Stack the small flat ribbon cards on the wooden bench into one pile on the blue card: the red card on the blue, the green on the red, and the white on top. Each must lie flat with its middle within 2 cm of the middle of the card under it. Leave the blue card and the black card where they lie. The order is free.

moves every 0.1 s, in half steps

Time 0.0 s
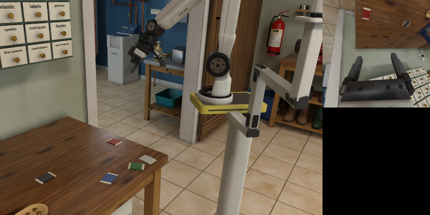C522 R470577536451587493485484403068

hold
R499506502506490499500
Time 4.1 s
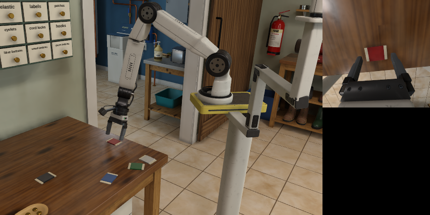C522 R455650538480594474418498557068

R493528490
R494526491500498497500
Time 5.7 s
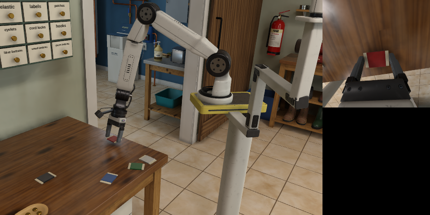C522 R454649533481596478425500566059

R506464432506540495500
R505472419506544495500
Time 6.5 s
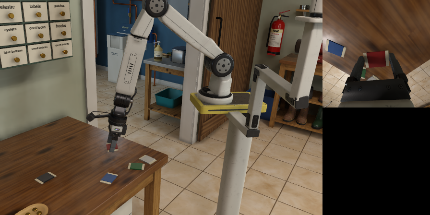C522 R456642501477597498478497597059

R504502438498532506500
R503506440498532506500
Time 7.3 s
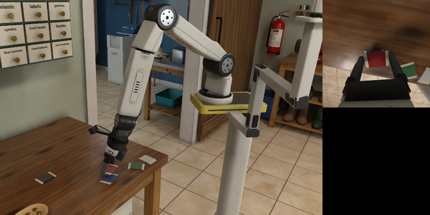C522 R458647473469595509530501595059

R501510486
R501502496
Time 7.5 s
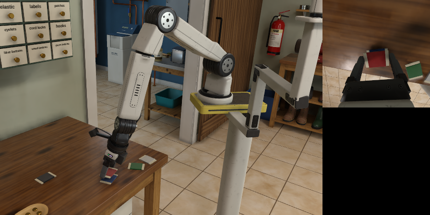C522 R458648471468594509531502595059

hold
hold
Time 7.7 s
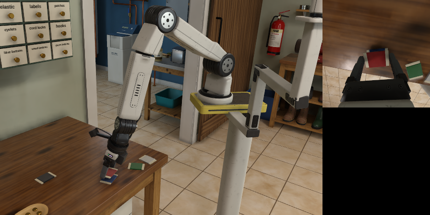C522 R458648471468594509531502595059

R500518500501500498500
R500532503502500497500
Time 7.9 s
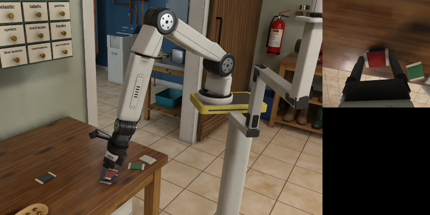C522 R458651471469595509531501595059

R500528503
R499516502500500497500
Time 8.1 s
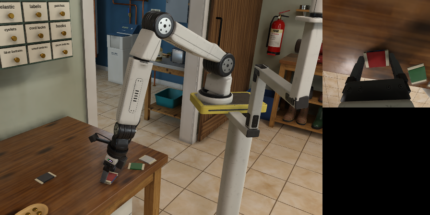C522 R458653471469595510531500595059

hold
R500502500
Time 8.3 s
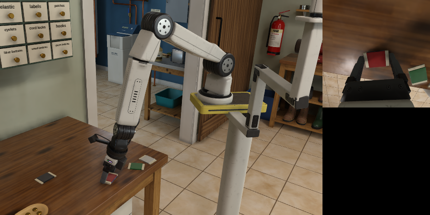C522 R458654471470595509531501595059

hold
hold
R500500500500500500510
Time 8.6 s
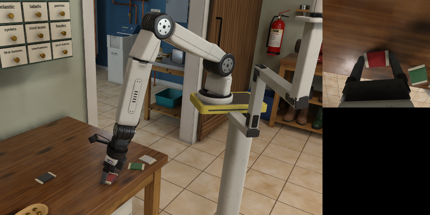C522 R458654471470595509531500595059

hold
hold
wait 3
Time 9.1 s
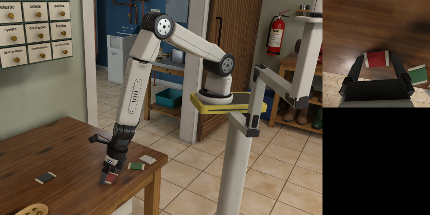C522 R458654471470595509531500595068

R503486502499496502500
R508472506499492502500
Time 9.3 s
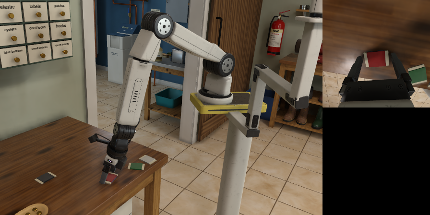C522 R458653471470595509530501595068

R521464516499490502500
R535466526499488502487
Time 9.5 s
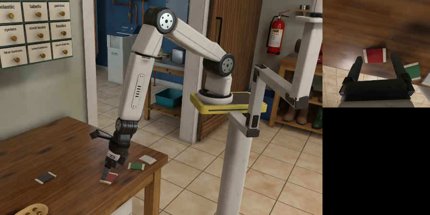C522 R460649473469595507527502596068

R548474536501486498500
R553484542502486497500
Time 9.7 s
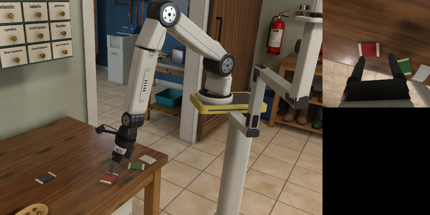C522 R465646476468595506521501598055

R555494543502486497500
R555502543502486497500
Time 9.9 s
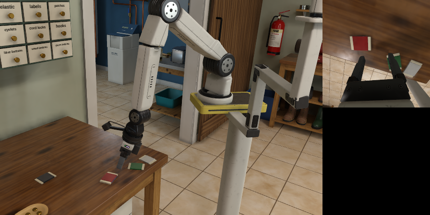C522 R471645481469595505516500599055

R550508543501486498500
R546512539500486500500
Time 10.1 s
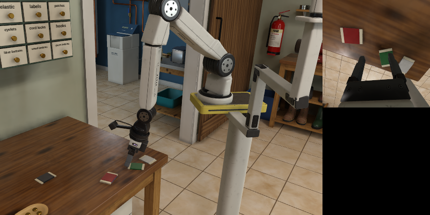C522 R477645486470595503511500599055

R536514532500490500500
R524516521498492499500
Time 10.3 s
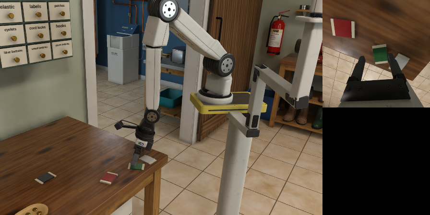C522 R481647489470595502507500600055

R513512512498494499500
hold
